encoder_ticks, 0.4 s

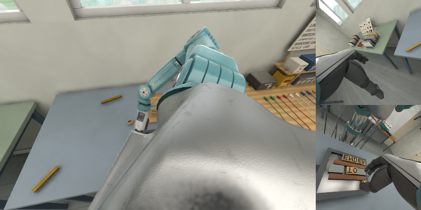R joints 15 82 -63 108 -66 37 87, 225 -338 84, 0 0 -100, 5 100 0, 36, tips 15 21 124, 24 72 126, 7 72 126. L joints 34 50 -7 132 52 -107 37, 407 309 380, 0 0 -100, -100 0 0, 96, tips 15 12 123, 21 -106 124, 4 -106 125. Torso joints 494. Base. Head -70 51. Camera 48 -72 686, 22 -60 -77, -94 -34 0
2223,2983,1336,3282,1300,2464,3039,36,15,21,124,24,72,126,7,72,126,2430,2619,1966,3552,2634,829,2469,96,15,12,123,21,-106,124,4,-106,125,494,0,0,2048,1253,2624

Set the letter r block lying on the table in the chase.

2271,2938,1358,3131,1351,2338,3285,36,15,21,125,24,73,126,7,72,126,2430,2619,1966,3552,2634,829,2469,96,15,12,123,21,-106,124,4,-106,125,494,0,0,2048,1253,2624
